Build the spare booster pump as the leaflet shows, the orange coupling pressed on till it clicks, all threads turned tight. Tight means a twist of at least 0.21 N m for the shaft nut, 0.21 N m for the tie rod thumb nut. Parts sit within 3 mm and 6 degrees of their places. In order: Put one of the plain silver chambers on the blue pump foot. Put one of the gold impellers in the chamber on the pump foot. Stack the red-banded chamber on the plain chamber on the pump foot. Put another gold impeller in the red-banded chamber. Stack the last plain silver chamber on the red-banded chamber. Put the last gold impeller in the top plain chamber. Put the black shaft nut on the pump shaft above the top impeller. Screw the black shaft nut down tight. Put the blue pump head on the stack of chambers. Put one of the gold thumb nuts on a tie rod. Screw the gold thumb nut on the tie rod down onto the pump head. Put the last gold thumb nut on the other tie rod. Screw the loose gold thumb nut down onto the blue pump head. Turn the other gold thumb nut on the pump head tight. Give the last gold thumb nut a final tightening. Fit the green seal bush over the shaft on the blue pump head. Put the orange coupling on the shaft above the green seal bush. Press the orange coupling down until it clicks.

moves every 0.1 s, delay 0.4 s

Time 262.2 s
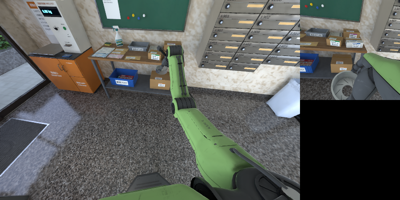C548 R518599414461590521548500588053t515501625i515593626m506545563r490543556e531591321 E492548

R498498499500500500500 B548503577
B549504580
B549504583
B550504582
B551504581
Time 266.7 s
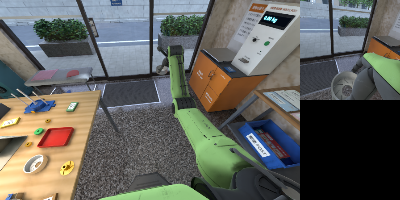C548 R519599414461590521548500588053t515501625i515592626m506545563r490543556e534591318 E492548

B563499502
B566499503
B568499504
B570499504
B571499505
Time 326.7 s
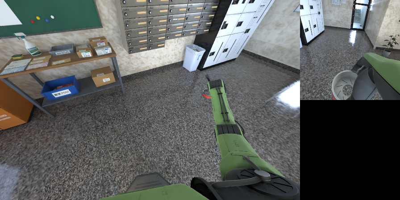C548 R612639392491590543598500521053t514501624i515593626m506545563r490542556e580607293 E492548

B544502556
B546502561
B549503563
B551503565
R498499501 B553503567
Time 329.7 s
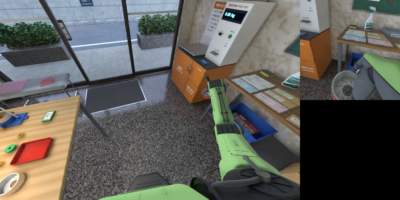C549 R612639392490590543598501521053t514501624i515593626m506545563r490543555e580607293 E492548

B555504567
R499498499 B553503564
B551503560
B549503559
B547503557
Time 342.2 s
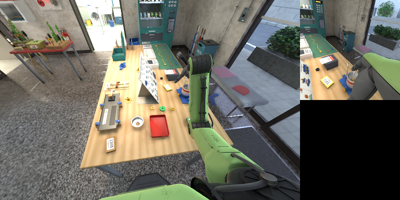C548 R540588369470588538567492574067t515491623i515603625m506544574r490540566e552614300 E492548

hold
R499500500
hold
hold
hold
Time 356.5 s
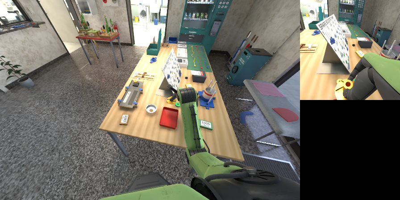C548 R534624363465590527562500579009t515530624i515562625m507545563r490542556e551631277 E492548

hold
R511497504500504500500
R523493509500509500500
R535491514500513500500
R544489517500516500500
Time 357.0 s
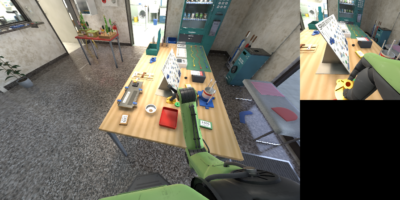C548 R534624363465590527562500579009t515530624i515562625m507545563r490542556e551631277 E492548

R548488518500518500500
R548487519500518500500
R549487519500517500500
R550487519500516499500
R550487519500514499500
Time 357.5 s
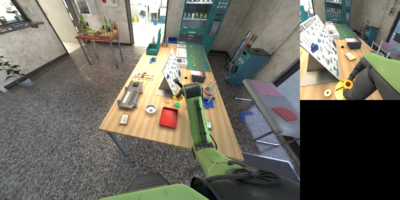C548 R551620370472590534577500563009t515530624i515562625m507545563r490542556e563624284 E492548

R550487519500513499500
R549487518501512499500
R549487518501511500500
R549487519500509500500
R550487519500507499500
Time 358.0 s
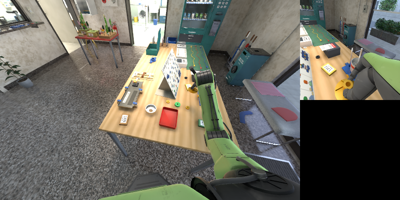C548 R578613382483590540593501538009t515530624i515562625m507545563r490542556e574611293 E492548

R548487518500504499500
R545488517501503499500t503520493i503481493m500500499r500501499
R533495512
R521501507
R509502503
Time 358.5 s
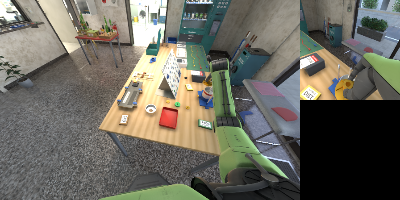C548 R605607393490590542598501521009t515530624i515562625m507545563r490542556e580596302 E492548

hold
hold
hold
R500499500
R500502500
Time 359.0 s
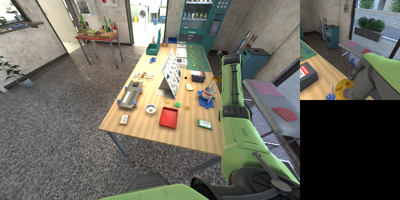C548 R618605398491590543598500519009t515530624i515562625m507545563r490543555e582590304 E492548

R500507500501500499500
R500512499
R500515499501501500500
R499520500
R499526500500500500500
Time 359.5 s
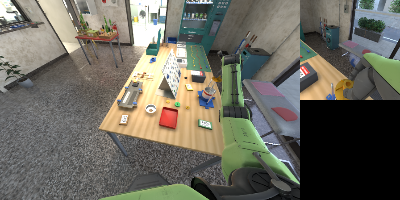C548 R618606398492590543598500519009t515530624i515562625m507545563r490543555e582591304 E492548

R499530500500499500500
R500531500
R500531500500499500500
R500530500500498500500
R500527500
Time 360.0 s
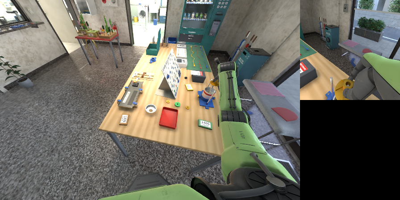C548 R618618398492589544598499519009t515530624i515562625m507545563r490543555e581596301 E492548

R500521500500498500500
R500515500
R500511500
R500507500
hold
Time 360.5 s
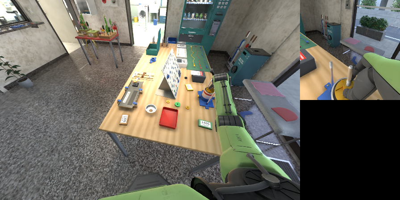C548 R618634398491589544598499522009t515530624i515562625m507545563r490543555e580601299 E492548

hold
R500501500t503515496i503486495
Rt501505499i501495499
Rt500499500i500501500
R500500500t499498500i499502500
Rt500497500i500503500
Rt500496500i500504500
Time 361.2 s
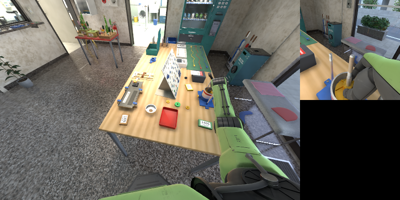C548 R618638398490589544597499523011t515528624i516563625m507545563r490543555e580601299 E492548

Rt500489500i500512500m500499505r500498504
R500500500t500481500i500520500m500499506r500499505
Rt500476500i500525500m500500506r500500506
Rt501476500i500525500m499500506r500499506
Rt500468498i500532497m499500505
Rt499462494i500539492m500499504r500498504
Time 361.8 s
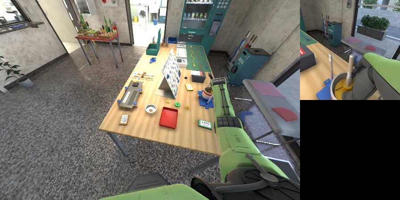C548 R618638398490589544597499523028t515517624i515576625m507544567r490542559e580601299 E492548

Rt499458490i501543489m500500502
R500501501500499499500t498456487i501546487r500500501
Rt499453486i501548486
Rt496451485i501551485
Rt499450483i502553486
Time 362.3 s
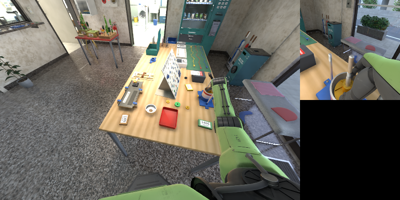C548 R618638398490589544597500523029t517515627i516576627m506543574r490540566e579601299 E492548

Rt501448480i501555485
Rt500446478i501557483
Ri501560482
hold
Rt500447478
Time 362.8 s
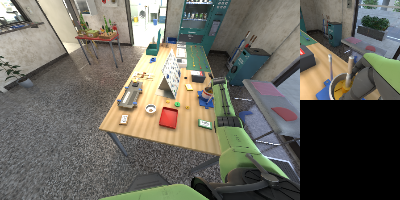C548 R619638398490589544597499523032t517512628i517573626m506544574r490540566e579601299 E492548

Ri500562479
Rt501447478
hold
Ri499562478
hold
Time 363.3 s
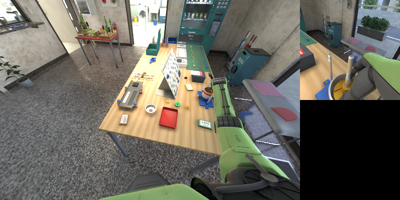C548 R619638398491589544597499523032t517511628i517572628m506544574r490540566e580601299 E492548

hold
hold
Rt501447477i498562477
hold
Rt502447478
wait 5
Rt502447478
hold
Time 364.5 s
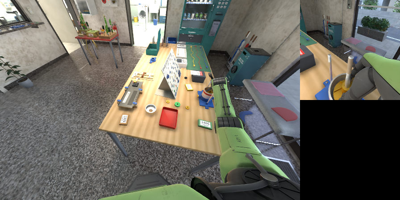C548 R619638398491589544597499523032t517510628i516572629m506544574r490540566e580601299 E492548

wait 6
Ri499562477
hold
hold
hold
hold
R496499501
R496489501500501501500
R497476501500502501500i499562477
R497459502501502500500
R496447501501502500500
R490444498
R481448496
R465462493501497500500
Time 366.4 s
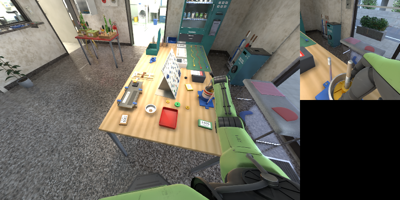C549 R618632397491590543598499521033t518509628i517570629m506544574r490540566e580599299 E492548

R447476489501495500500t502444477
R434488485500492500500
R439499485499491500500t497507503i500494503
R444508489499490500500t496520512i500480512
R450512489499488501500t496522512i500480511
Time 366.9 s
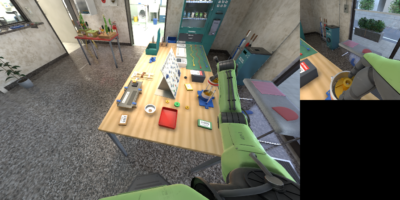C549 R608610395491589544598499522072t519488623i515608623m506544574r490540566e577599299 E492548

R451511488499487501500
R447510487500486500500
R444511487500485500500
R446513487499485501500i500499500
R449515489499484501500
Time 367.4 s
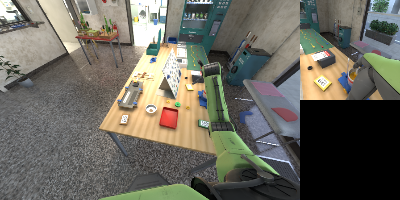C549 R580611387483589542592499540076t516485622i515608623m506544574r490540566e571611295 E492548

R449516489500483500500
R448516488500483500500
R449517488500483500500
R450519488499483500500
R451521488499483500500
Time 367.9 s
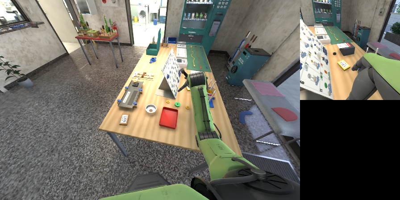C548 R552617380472590535577499564070t515487623i515602625m506544574r490540566e558622289 E492548

R450522489500483500500
R450522489500483500500
R451522488499484500500
R453524488499485500500
R462531491500488500500
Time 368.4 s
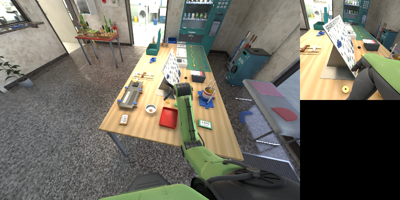C548 R525628373463590523552499586070t515487623i515601625m506544574r490540566e541630281 E492548

R472537493500492500500
R484534496500496500500
R494525498
R499513499
hold
